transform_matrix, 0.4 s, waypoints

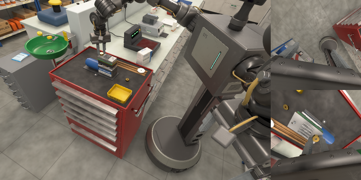R 648 -272 1048, 0 0 -100, 97 23 0, 23. L 420 478 1256, 0 0 -100, 0 -100 0, 110. Camera 664 564 1576, -22 -66 -72, -97 21 10
right matrix: -0.229 0.973 0.000 0.648 0.973 0.229 -0.003 -0.272 -0.003 -0.001 -1.000 1.048; gripper: 0.023
left matrix: 1.000 0.001 0.000 0.420 0.001 -1.000 -0.001 0.478 0.000 0.001 -1.000 1.256; gripper: 0.110

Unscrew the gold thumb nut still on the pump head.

right matrix: -0.229 0.973 0.000 0.648 0.973 0.229 -0.003 -0.272 -0.003 -0.001 -1.000 1.047; gripper: 0.038
left matrix: 1.000 0.000 0.000 0.420 0.000 -1.000 -0.001 0.478 0.000 0.001 -1.000 1.256
